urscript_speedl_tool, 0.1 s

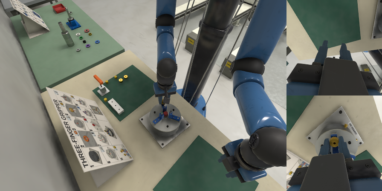R 72 632 412, 1 100 0, 99 -1 16, 24. L 246 540 90, 0 100 0, -26 0 97, 35. Base. Camera 763, -4 82 57, 100 5 0

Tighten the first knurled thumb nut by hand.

speedl(in_tool([0.000, 0.000, 0.000, 0.00, 0.00, 0.00]), a=5) # right
rq_move(148) # right
speedl(in_tool([0.000, 0.000, 0.000, 0.00, 0.00, 0.00]), a=5) # left
rq_move(161) # left
set_base([0.000, 0.000, 0.00])
